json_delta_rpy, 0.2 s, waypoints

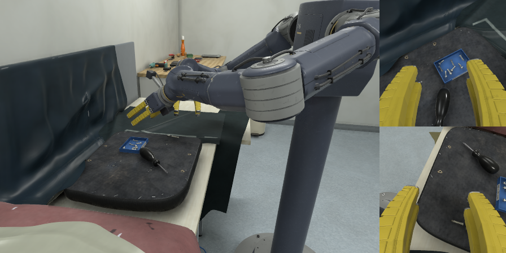R 524 -50 198, 1 77 -64, 100 0 2, 71. L 692 96 238, 63 -47 -62, -60 -80 0, 71. Camera 548 957 563, -3 -92 -39, -100 3 1

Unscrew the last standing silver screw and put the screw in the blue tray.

{"right": {"position": {"x": -0.4, "y": -6.3, "z": 10.6}, "rotation": {"roll": 0.1, "pitch": 0.2, "yaw": 0.3}}, "left": {"position": {"x": 0.3, "y": -0.2, "z": -0.2}, "rotation": {"roll": -0.1, "pitch": 0.0, "yaw": -0.1}}}
